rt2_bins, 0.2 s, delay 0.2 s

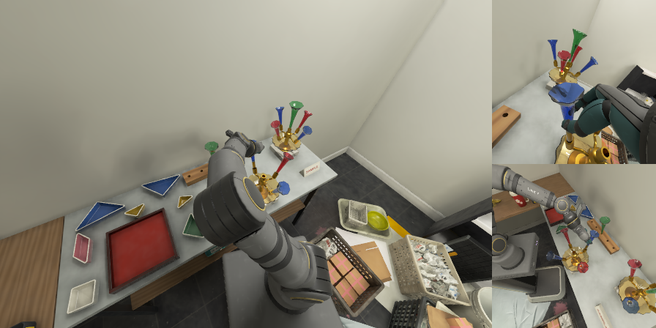R 540 28 228, 38 8 -92, 24 -97 2, 6, tips 13 26 104, 13 52 105, 6 37 53. Camera 37 182 768, 63 -16 -76, -21 -98 3

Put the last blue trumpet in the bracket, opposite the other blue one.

0 128 128 127 128 128 128 255 128 128 128 128 128 128 128 128 128
